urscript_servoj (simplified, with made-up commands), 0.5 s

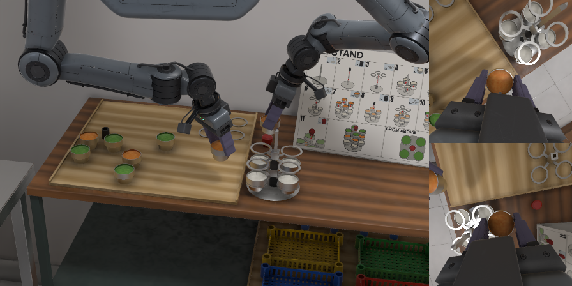R joints -4 52 -35 113 -58 -32 23, 268 -209 155, 4 34 -94, 99 -12 0, 52. L joints 9 19 -93 106 18 -71 24, 148 -87 142, 22 -27 -94, -78 -62 0, 52. Torso joints 708. Base. Camera -1400 -122 1057, 86 3 -51, 4 -100 2
right: servoj([-0.0693, 0.9021, -0.6044, 1.9724, -1.0088, -0.5566, 0.4059])
right: rq_move(113)
left: servoj([0.1488, 0.3278, -1.6182, 1.8523, 0.3163, -1.2398, 0.4186])
left: rq_move(114)
set_torso([0.708])
set_base([0.000, 0.000, 0.0000])

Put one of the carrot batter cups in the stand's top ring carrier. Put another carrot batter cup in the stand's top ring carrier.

right: servoj([-0.3087, 1.0884, -0.5529, 2.0156, -0.7713, -0.4395, 0.2681])
right: rq_move(119)
left: servoj([0.1473, 0.0683, -1.6322, 1.6139, 0.3238, -1.2624, 0.4277])
left: rq_move(119)
set_base([0.000, 0.000, -0.0001])
